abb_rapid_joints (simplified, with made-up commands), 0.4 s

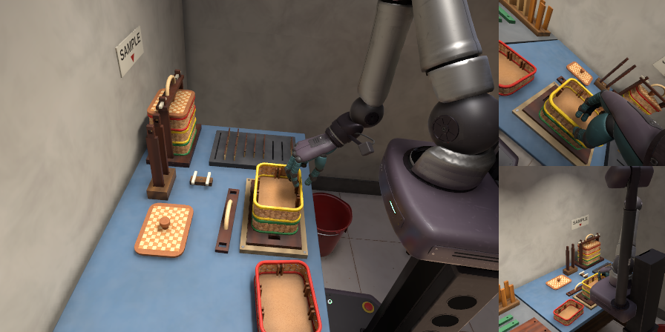R joints 56 42 3 143 -63 -41 -5, 304 -117 144, 6 4 -100, 97 22 7, 17, tips 15 31 124, 23 63 125, 6 63 125, -10 40 66, -21 39 59. Torso joints 814. Base. Camera 398 548 717, 6 -77 -63, -99 -13 6
MoveAbsJ [56.4,41.7,3.2,142.6,-63.3,-40.8,-4.9], v10, fine, tool0;
g_MoveTo 17.1;
Set_thumb [15.4,30.9,124.1];
Set_index [23.2,63.1,125.5];
Set_middle [6.4,62.9,125.2];
Set_ring [-9.5,40.3,65.7];
Set_little [-21.2,39.3,59.4];
Set_torso [814.0];
Set_base [0.0,0.0,0.0];

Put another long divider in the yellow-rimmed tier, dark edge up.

MoveAbsJ [57.1,35.1,6.6,132.7,-79.2,-32.5,19.6], v200, fine, tool0;
g_MoveTo 16.8;
Set_thumb [15.7,31.1,124.2];
Set_index [23.5,62.2,124.8];
Set_ring [-9.5,40.3,65.8];
Set_little [-21.1,39.3,59.5];
